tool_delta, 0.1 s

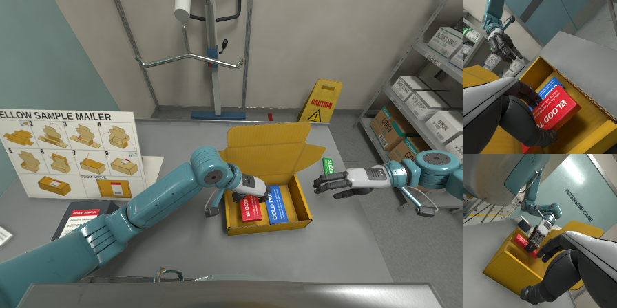R 274 470 230, -47 88 7, -88 -47 4, 63, tips 15 8 124, 21 85 125, 5 86 125. L 54 520 230, -1 100 8, -100 0 -10, 51, tips 15 -13 124, 21 -79 125, 4 -80 125. Base. Head 0 52. Camera 1452, 0 79 61, 100 0 0

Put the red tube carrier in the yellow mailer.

R500500500500500500501m500500500 L504500534500500500485t501487498i500510499m500505499 B500500500
